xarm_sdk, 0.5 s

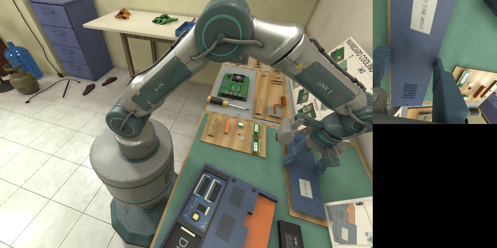R 600 -31 851, -20 5 -98, -96 16 21, 84. Base. Camera 291 -409 1360, -10 69 -72, 99 16 2
arm.set_servo_cartesian([600.2, -31.0, 851.1, 168.1, 1.0, -99.8])
arm.set_gripper_position(793)
base.move(0.0, 0.0, 0.0)

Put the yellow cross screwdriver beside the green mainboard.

arm.set_servo_cartesian([600.3, -33.0, 841.7, 168.4, 0.6, -99.8])
arm.set_gripper_position(702)
